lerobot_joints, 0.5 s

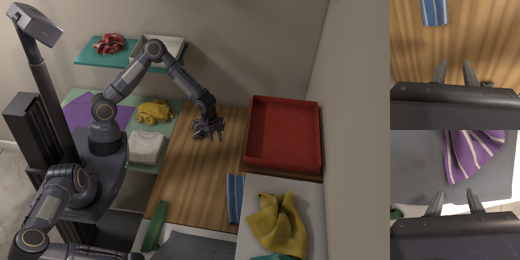R joints 77 53 58 100 -78 61 25, 385 -464 839, 0 -3 -100, -19 -98 3, 46. L joints 28 45 33 91 -58 49 -61, 559 256 931, 21 -1 -98, -98 6 -21, 31. Torso joints 565. Base. Camera 681 -927 2154, -13 70 -70, 99 16 -2
{"right_j1.pos": 77.2, "right_j2.pos": 53.0, "right_j3.pos": 57.6, "right_j4.pos": 100.4, "right_j5.pos": -77.5, "right_j6.pos": 61.0, "right_j7.pos": 24.7, "right_grip.pos": 42, "left_j1.pos": 27.7, "left_j2.pos": 44.6, "left_j3.pos": 33.2, "left_j4.pos": 91.4, "left_j5.pos": -58.0, "left_j6.pos": 49.4, "left_j7.pos": -61.3, "left_grip.pos": 28, "t1.pos": 564.8, "forward.pos": 0.0, "left.pos": 0.0, "turn_left.pos": 0.0}

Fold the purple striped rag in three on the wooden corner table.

{"right_j1.pos": 63.9, "right_j2.pos": 53.9, "right_j3.pos": 46.9, "right_j4.pos": 105.7, "right_j5.pos": -95.3, "right_j6.pos": 65.0, "right_j7.pos": 45.5, "right_grip.pos": 31, "left_j1.pos": 27.7, "left_j2.pos": 44.6, "left_j3.pos": 33.2, "left_j4.pos": 91.4, "left_j5.pos": -58.0, "left_j6.pos": 49.4, "left_j7.pos": -61.3, "left_grip.pos": 28, "t1.pos": 564.9, "forward.pos": 0.2, "left.pos": 0.0, "turn_left.pos": 0.0}
